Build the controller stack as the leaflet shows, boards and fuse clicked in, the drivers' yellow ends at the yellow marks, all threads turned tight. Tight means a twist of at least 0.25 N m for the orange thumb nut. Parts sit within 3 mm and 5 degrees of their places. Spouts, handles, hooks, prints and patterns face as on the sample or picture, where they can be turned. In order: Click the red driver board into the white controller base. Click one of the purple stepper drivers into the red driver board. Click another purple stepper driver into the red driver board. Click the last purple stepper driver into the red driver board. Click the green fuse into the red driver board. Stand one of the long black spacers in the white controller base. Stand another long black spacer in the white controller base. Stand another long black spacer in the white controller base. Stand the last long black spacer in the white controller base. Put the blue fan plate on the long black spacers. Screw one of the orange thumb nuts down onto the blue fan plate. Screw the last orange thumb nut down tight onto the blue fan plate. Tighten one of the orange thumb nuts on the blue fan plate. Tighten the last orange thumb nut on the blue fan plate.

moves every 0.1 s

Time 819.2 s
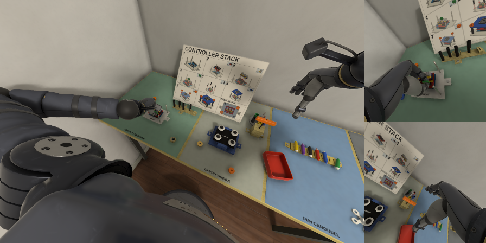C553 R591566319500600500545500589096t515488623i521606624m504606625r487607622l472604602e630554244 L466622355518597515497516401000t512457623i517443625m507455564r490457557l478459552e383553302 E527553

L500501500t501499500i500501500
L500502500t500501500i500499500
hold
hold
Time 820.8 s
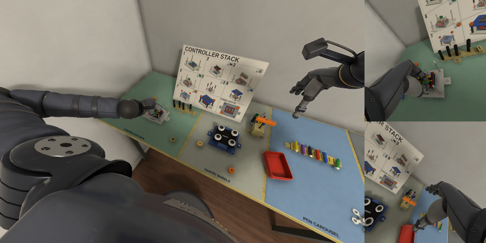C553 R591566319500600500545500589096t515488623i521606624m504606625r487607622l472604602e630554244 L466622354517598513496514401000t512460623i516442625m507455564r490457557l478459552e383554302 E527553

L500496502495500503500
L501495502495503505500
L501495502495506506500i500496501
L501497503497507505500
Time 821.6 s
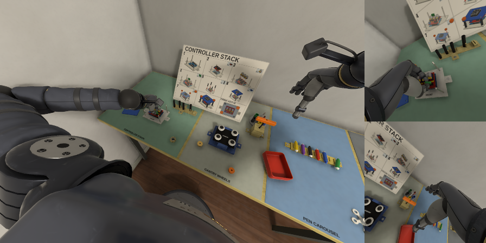C553 R591566319500600500545500589096t515488623i521606624m504606625r487607622l472604602e630554244 L466620356507600504485505401000t512460623i516441625m507455564r490457557l478459552e384554304 E527553

L500500500
hold
hold
L501500500502501504500
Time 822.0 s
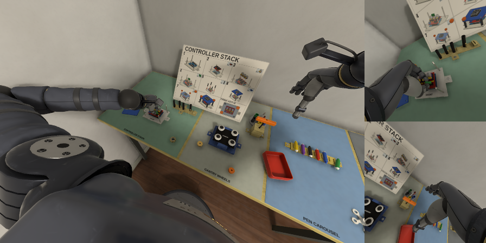C553 R591566319500600500545500589096t515488623i521606624m504606625r487607622l472604602e630554244 L466620356507600505485506401000t512460623i517440625m507455564r490457557l478459552e384554304 E527553

L502500499504503508500
L503501499505504510500
L503501499505504510500
L503501498504504510500
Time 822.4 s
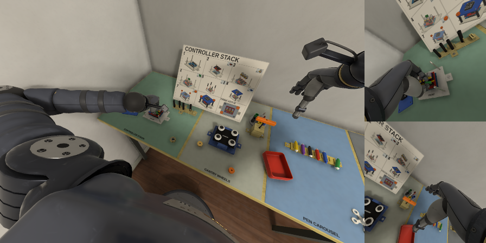C553 R591566319500600500545500589096t515488623i521606624m504606625r487607622l472604602e630554244 L467620355495599511480510403000t512460623i516440625m507455564r490457557l478459552e386558307 E527553

L504501498504505510500
L504501498505505510500i500498501
L503501498505504509500i500499501
L502501499503502506500
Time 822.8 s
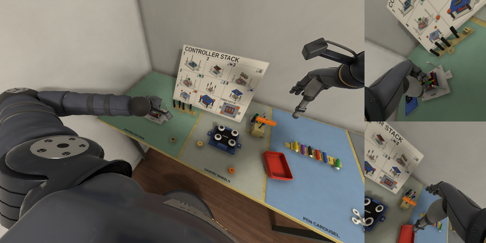C553 R591566319500600500545500589096t515488623i521606624m504606625r487607622l472604602e630554244 L467620355481596519471513405000t512460623i516440626m507455564r490457557l478459552e390562310 E527553

hold
hold
hold
Li500499500
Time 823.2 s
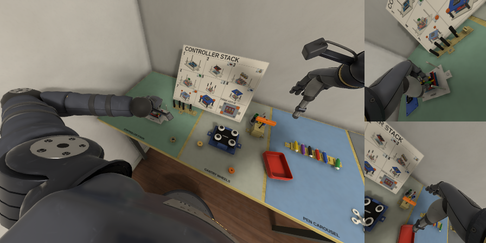C553 R591566319500600500545500589096t515488623i521606624m504606625r487607622l472604602e630554244 L468620355480596519471513405000t512460623i516440626m507455564r490457557l478459552e390563311 E527553

hold
hold
Lt503500502i500505500m499501510r500502509l501502507
L499501499
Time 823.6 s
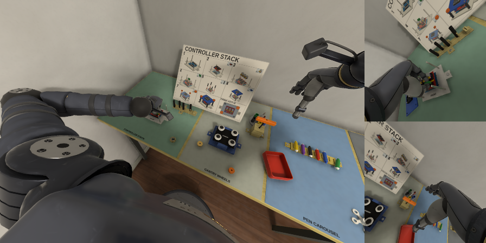C553 R591566319500600500545500589096t515488623i521606624m504606625r487607622l472604602e630554244 L467620355480596519471513405000t513461624i516442626m506457569r490459561l479461556e390563311 E527553

Lt503499501i500505500
Li500502499
Lt501494498i501506498m500500499r500500499l500500499
Lt501493497i501508497m501500497r500500497l500500497
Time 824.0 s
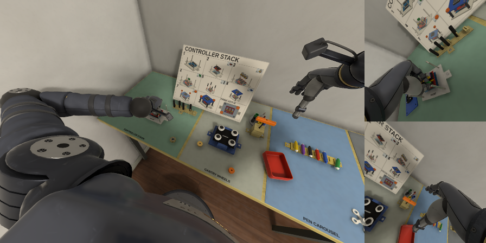C553 R591566319500600500545500589096t515488623i521606624m504606625r487607622l472604602e630554244 L467620355480596519471513405000t514461624i516443626m506456574r490459566l479461559e390563311 E527553

Lt501492497l501500497
Lm500500497r500500497
Lm500500497r500500497l501499498
Lm500500497l500500498
Lt500493498m500500497r500500497l500500498
Lm500500497r500500497l500500498
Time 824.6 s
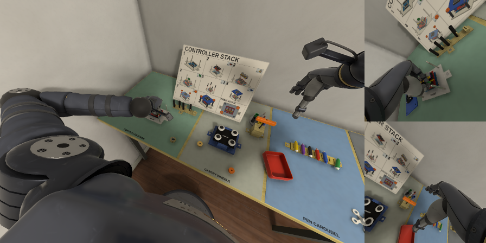C553 R591566319500600500545500589096t515488623i521606624m504606625r487607622l472604602e630554244 L467621354480596519471513405000t514460624i516444626m506456568r490460561l479461555e390563311 E527553

hold
L500500501497501499500m500500497r499499498l500499499
L500499502495501498500
L499498502494501496500
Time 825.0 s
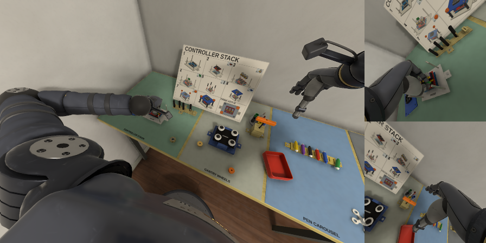C553 R591566319500600500545500589096t515488623i521606624m504606625r487607622l472604602e630554244 L467621355481597516470510405000t513460624i516444626m506456565r490459558l479460553e390562310 E527553

L499498502493501494500m500499499r500499499l500499499
L498498502492501492500
L497498501492501491500
L497499501494500491500
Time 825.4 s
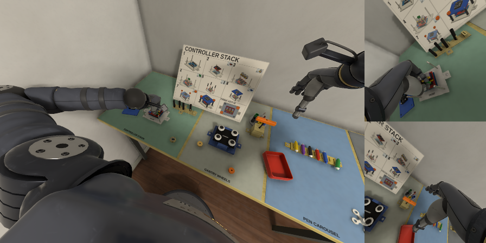C553 R591566319500600500545500589096t515488623i521606624m504606625r487607622l472604602e630554244 L467620355492600505470502405000t513460624i516444626m507455564r490458557l478459552e386557307 E527553

L498499502495499491500
L498500501495500492500
L497501501496500494500
hold
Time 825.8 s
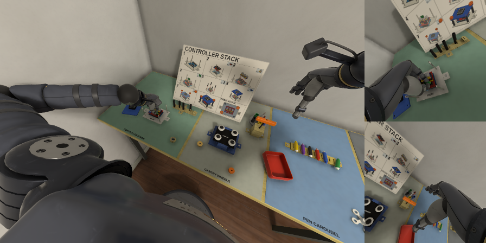C553 R591566319500600500545500589096t515488623i521606624m504606625r487607622l472604602e630554244 L467620355503600498470499405000t513460624i516444626m507455564r490458557l478459552e384553303 E527553

hold
hold
hold
L500500500500500499500
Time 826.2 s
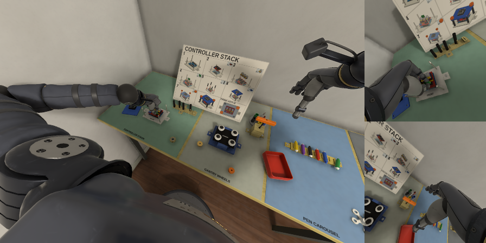C553 R591566319500600500545500589096t515488623i521606624m504606625r487607622l472604602e630554244 L466620355504600498470499404000t513460624i516444625m507455564r490458557l478459552e384553303 E527553

hold
L500501500500500500500
L500501500
hold
